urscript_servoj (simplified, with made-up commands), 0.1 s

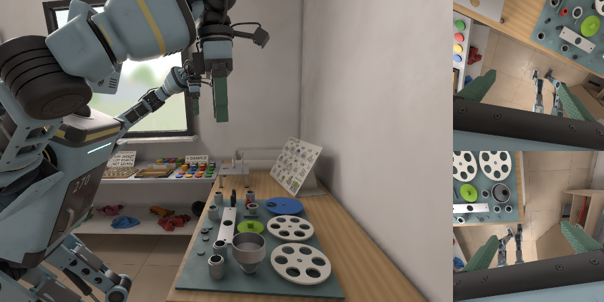R joints 155 34 -103 53 110 -115 20, 563 -349 496, 1 0 -100, 0 -100 0, 110. L joints 157 48 -97 81 -66 116 -143, 486 339 479, 0 0 -100, 0 -100 0, 110. Torso joints 399. Base. Camera 538 -799 517, 8 97 -21, 100 -9 -4
right: servoj([2.7031, 0.5973, -1.7994, 0.9284, 1.9186, -2.0050, 0.3456])
right: rq_move(0)
left: servoj([2.7324, 0.8393, -1.6972, 1.4134, -1.1590, 2.0165, -2.5007])
left: rq_move(0)
set_torso([0.399])
set_base([0.000, 0.000, 0.0000])

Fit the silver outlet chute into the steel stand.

right: servoj([2.7001, 0.5948, -1.7999, 0.9217, 1.9178, -2.0050, 0.3414])
left: servoj([2.7311, 0.8359, -1.6973, 1.4120, -1.1611, 2.0136, -2.5001])
set_base([0.041, 0.010, -0.0621])
